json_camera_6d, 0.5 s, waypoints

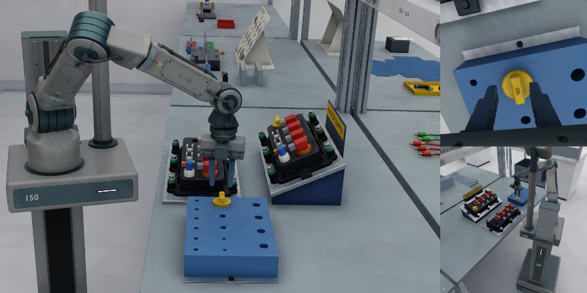R 3 90 1611, -4 93 36, 99 7 -8, 36. Base. Camera 780, 3 -93 -36
{"arm": {"position": [0.003, 0.090, 1.611], "rotation": [0.097, -0.354, 0.930, 0.995, 0.071, -0.076], "gripper": 0.036}, "base": [0.000, 0.000, 0.000]}

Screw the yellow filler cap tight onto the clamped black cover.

{"arm": {"position": [0.006, 0.100, 1.600], "rotation": [-0.022, -0.362, 0.932, 0.999, 0.029, 0.035], "gripper": 0.036}, "base": [0.000, 0.000, 0.000]}
